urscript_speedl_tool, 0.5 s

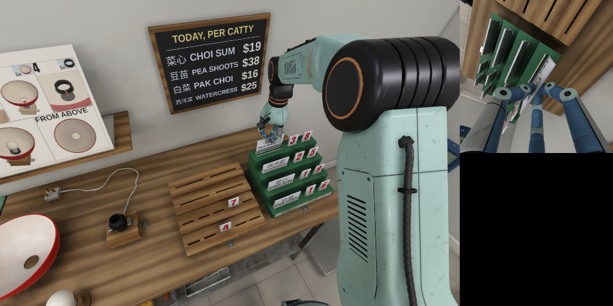R 149 512 534, 1 100 -1, -37 1 93, 0, tips 0 -10 146, 6 5 145, -5 5 146. Base. Head -10 48. Camera 1535, 0 74 67, 100 0 0

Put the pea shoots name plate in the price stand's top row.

speedl(in_tool([0.001, -0.001, 0.007, 0.00, -0.04, 0.00]), a=5)
rq_move(246)
set_thumb([0.000, 0.000, 0.000])
set_index([0.000, 0.000, 0.000])
set_middle([0.000, 0.000, 0.000])
set_base([0.000, 0.000, 0.000])
set_head([0.00, 0.00])
